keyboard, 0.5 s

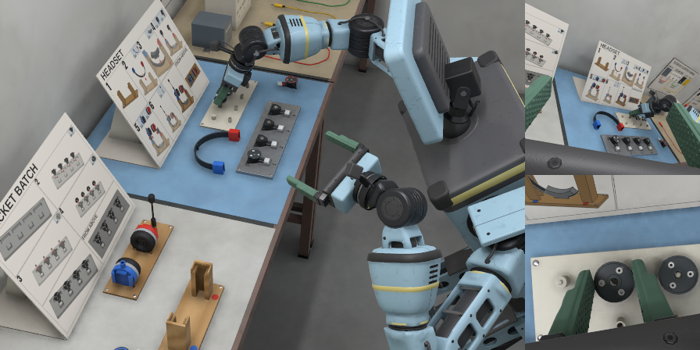R -84 1304 1839, -44 90 6, 13 0 99, 37. L 125 957 1149, -72 7 69, 63 -36 69, 110. Base. Camera 1350, 2 66 75, 100 -3 0

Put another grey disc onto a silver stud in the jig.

R> d61 r15 s79 e13 x10
